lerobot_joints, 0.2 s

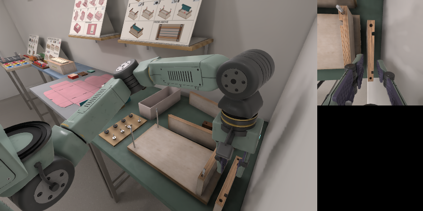R joints -12 106 70 109 72 98 79, 538 -332 135, 5 -10 -99, -1 -100 10, 28. Torso joints 618. Base. Camera 252 -349 478, 64 55 -54, 62 -78 -5
{"j1.pos": -12.1, "j2.pos": 106.0, "j3.pos": 70.2, "j4.pos": 108.9, "j5.pos": 71.8, "j6.pos": 97.8, "j7.pos": 78.8, "grip.pos": 23, "t1.pos": 618.1, "forward.pos": 0.0, "left.pos": 0.0, "turn_left.pos": 0.0}

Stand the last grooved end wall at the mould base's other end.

{"j1.pos": -11.3, "j2.pos": 104.7, "j3.pos": 71.8, "j4.pos": 108.0, "j5.pos": 71.0, "j6.pos": 98.0, "j7.pos": 79.2, "grip.pos": 23, "t1.pos": 618.2, "forward.pos": 0.0, "left.pos": 0.1, "turn_left.pos": 0.0}
